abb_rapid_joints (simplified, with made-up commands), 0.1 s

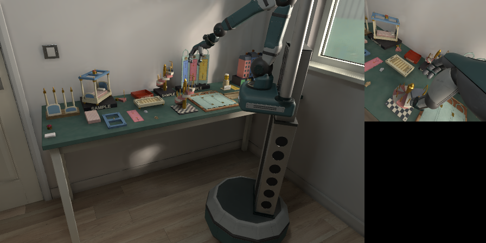R joints 17 -16 140 15 28, 444 -88 1129, 20 24 -95, 77 -64 1, 62, tips 15 8 124, 22 85 125, 4 85 125. Torso joints 672. Base. Camera 138 1390 1479, 22 -87 -45, -97 -26 3
MoveAbsJ [17.2,-15.7,140.2,14.6,28.3], v10, fine, tool0;
g_MoveTo 62.1;
Set_thumb [14.8,8.2,124.0];
Set_index [21.6,85.4,125.3];
Set_middle [4.2,85.3,125.5];
Set_torso [671.7];
Set_base [0.0,0.0,0.0];

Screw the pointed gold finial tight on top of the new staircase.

MoveAbsJ [17.1,-16.0,140.2,15.2,28.3], v30, fine, tool0;
g_MoveTo 61.8;
Set_index [21.6,85.6,125.3];
Set_middle [4.3,85.1,125.4];
